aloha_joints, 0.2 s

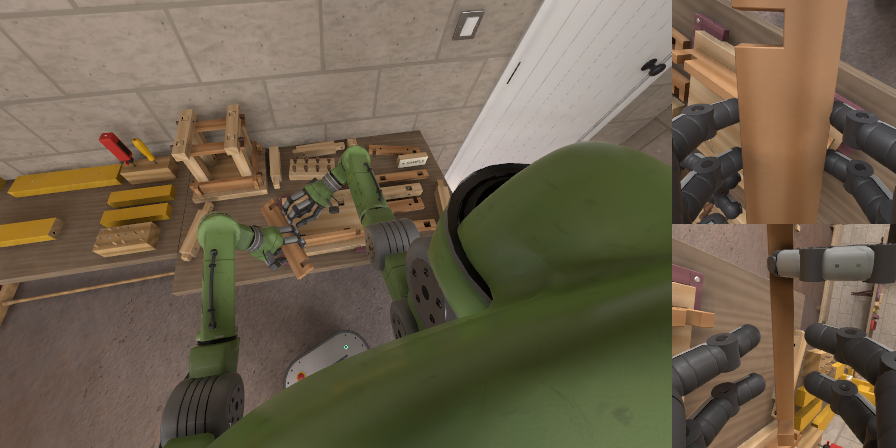R joints 19 -7 71 21 104 -130 -57, 505 -126 192, 0 87 -50, 1 50 87, 27, tips 19 -22 146, 18 21 146, -18 21 146, -18 -21 146. L joints -23 -27 74 57 63 -110 -27, 425 -78 172, 0 -50 -87, -1 87 -50, 49, tips 18 33 146, 18 -32 146, -18 -33 146, -18 33 146. Torso joints 806. Base. Head -31 59. Camera 91 -36 837, 44 -26 -86, -51 -86 0
[-0.409, -0.479, 1.288, 1.000, 1.101, -1.926, -0.468, 0.39, 0.018, 0.033, 0.146, 0.018, -0.032, 0.146, -0.018, -0.033, 0.146, -0.018, 0.033, 0.146, 0.330, -0.120, 1.236, 0.360, 1.821, -2.269, -0.999, 0.22, 0.019, -0.022, 0.146, 0.018, 0.021, 0.146, -0.018, 0.021, 0.146, -0.018, -0.021, 0.146, 0.806, 0.000, 0.000, 0.000, -0.537, 1.037]

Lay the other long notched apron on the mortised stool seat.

[-0.410, -0.481, 1.289, 1.002, 1.100, -1.925, -0.469, 0.27, 0.018, 0.006, 0.137, 0.018, 0.008, 0.130, -0.018, 0.007, 0.130, -0.018, -0.007, 0.130, 0.288, -0.138, 1.205, 0.392, 1.783, -2.198, -1.033, 0.19, 0.019, -0.022, 0.147, 0.018, 0.020, 0.147, -0.018, 0.020, 0.147, -0.018, -0.021, 0.147, 0.806, 0.000, 0.000, 0.000, -0.537, 1.037]
